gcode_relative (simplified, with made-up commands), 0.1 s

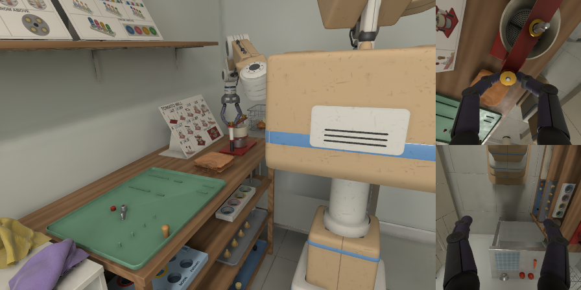R 284 15 329, 0 0 -100, 0 100 0, 126, tips 0 -74 146, 0 74 147. L 447 580 171, -1 0 -100, 49 -87 0, 23, tips 0 20 146, 0 -20 147. Base. Camera -770 -8 518, 83 46 -33, 47 -88 -5

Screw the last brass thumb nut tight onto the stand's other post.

T2 G91 G1 X0.0 Y0.0 Z0.0 A0.0 B0.1 C-10.0 S8.8
